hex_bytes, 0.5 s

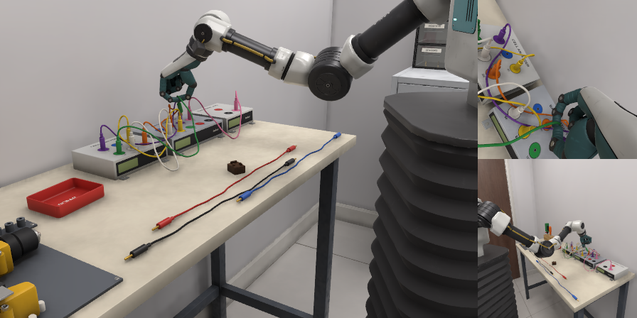R -162 273 1227, 2 99 14, -99 0 14, 0, tips 17 39 106, 23 49 107, 6 45 63, -10 43 56, -22 42 51. Base. Camera 390, 0 33 94, 100 1 0

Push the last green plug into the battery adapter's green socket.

8586D27EC835753877FFF800800800800800800800800800800800800800800800800800800
